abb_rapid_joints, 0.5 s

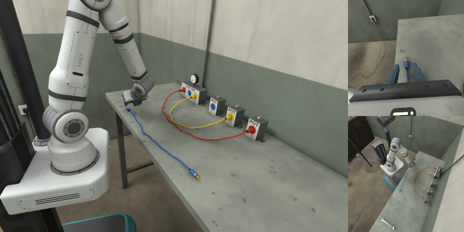R joints -32 15 141 -100 -48 -147, 280 325 61, -25 70 -67, 95 33 -1, 36. Torso joints 446. Base. Camera 242 -630 494, 25 85 -47, 97 -26 5
MoveAbsJ [-31.5,14.9,141.2,-100.1,-47.5,-146.9], vmax, fine, tool0;
g_MoveTo 36.1;
Set_torso [446.3];
Set_base [0.0,0.0,0.0];

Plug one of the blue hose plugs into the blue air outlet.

MoveAbsJ [-36.0,22.6,140.4,-90.1,-45.6,-156.1], vmax, fine, tool0;
Set_base [0.2,0.0,0.0];
